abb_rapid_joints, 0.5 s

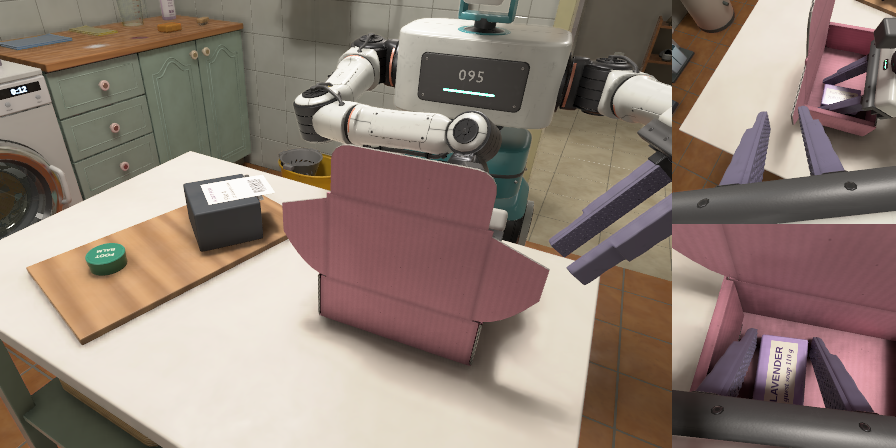R joints 84 1 -80 76 -132 87 71, 606 60 21, 57 1 -82, 3 -100 0, 63. L joints 94 30 -53 49 -84 94 -44, 650 192 201, 25 -59 -77, -92 -40 0, 35. Torso joints 200. Base. Camera 1088 117 469, -78 -33 -53, -40 92 2
T_ROB_R: MoveAbsJ [83.5,0.5,-79.6,76.1,-132.0,87.3,71.1], vmax, fine, tool0;
T_ROB_R: g_MoveTo 63.3;
T_ROB_L: MoveAbsJ [93.6,30.3,-52.7,48.9,-84.3,94.0,-44.1], vmax, fine, tool0;
T_ROB_L: g_MoveTo 34.5;
Set_torso [199.6];
Set_base [0.0,0.0,0.0];

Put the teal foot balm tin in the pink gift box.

T_ROB_R: MoveAbsJ [90.9,0.3,-74.4,76.6,-126.3,94.1,68.7], vmax, fine, tool0;
T_ROB_L: MoveAbsJ [93.7,30.3,-52.7,48.9,-84.3,94.1,-44.2], vmax, fine, tool0;
Set_base [-0.1,0.0,0.0];
